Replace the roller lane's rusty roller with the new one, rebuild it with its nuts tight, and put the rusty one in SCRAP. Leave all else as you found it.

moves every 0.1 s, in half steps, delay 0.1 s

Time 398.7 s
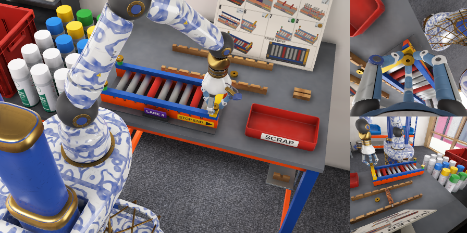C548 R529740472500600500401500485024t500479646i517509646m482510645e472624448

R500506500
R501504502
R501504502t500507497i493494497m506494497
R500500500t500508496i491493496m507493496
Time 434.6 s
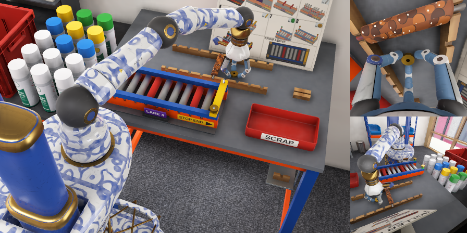C548 R554762537500600500587500549030t500477646i520511646m480512646e488682493

Rt500501499i498499499m502498499
Rt500503498i495497497m505496497
Rt500505497i493496496m507495496
Rt500505498m507496497
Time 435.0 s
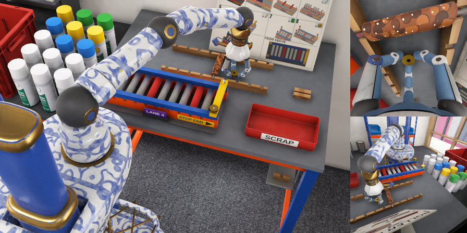C548 R554762537500600500585500553026t500478646i518510646m482510646e488682493

Rt500506498m507497497
hold
hold
Rm507496497
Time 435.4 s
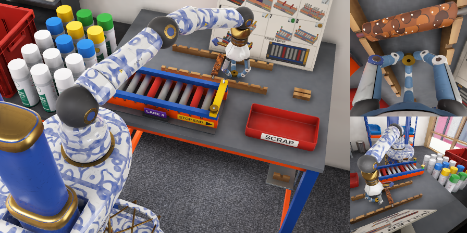C548 R554762537500600500585500553025t500480645i517510645m482510646e488682493

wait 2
R499476498
R499452498500494500500
R498442497500472500500
R499446496500446500500
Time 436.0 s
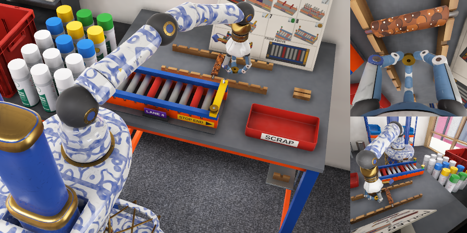C548 R554756537500600500583500556025t500480645i517510645m482510646e487679493

R498448494500426500500i493495497m508496497
R496450491500414500500t500506498i492495497m509495496
R492452488500410500500t500507497i490494496m510494495
R492456484500410500500t500508497i489494495m510494495
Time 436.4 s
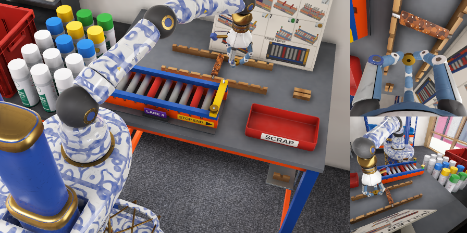C548 R553746536500600500548500588024t500480646i518510646m483510646e486671491

R489464476501414502500
R485474471501418502500
R483482464500414500500e480450485
R479486459500412500500e479448480
